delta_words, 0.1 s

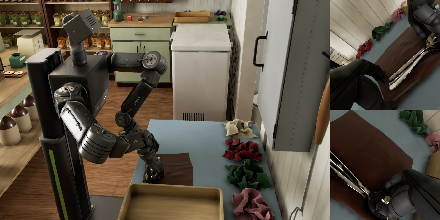R -81 897 1077, -33 94 5, 93 33 -13, 13, tips 13 29 103, 20 55 105, 5 54 104, -8 35 51, -18 33 46. L -100 877 1231, 10 99 -1, -99 10 13, 37, tips 12 -14 104, 20 -64 106, 5 -64 105, -8 -34 56, -18 -33 50. Base. Camera 1675, -1 47 88, 100 3 0

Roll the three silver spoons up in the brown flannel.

R right 2 down 1 tipaway 1 tipleft 4 close 13t500503499i500497500m500497500r500500500l500500500 L right 0 open 1t500500500i500501500m500499500r500500500l500500500 B500500500
